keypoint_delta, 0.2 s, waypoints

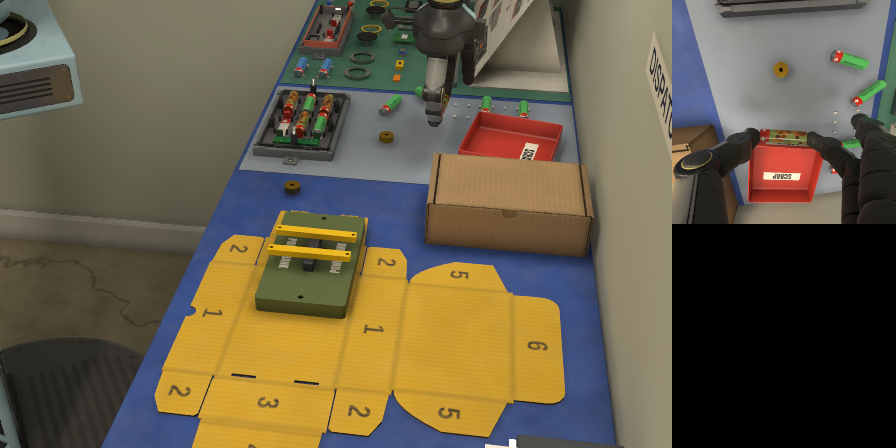R 174 695 1382, 2 100 7, 29 -8 95, 59, tips 0 -44 176, 30 96 176, 0 39 178, -30 95 177. Base. Camera 1610, 0 57 82, 100 0 0

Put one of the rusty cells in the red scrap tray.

R535500491521500516465501492t500513497i500500500m500482496r500500500 B500500500
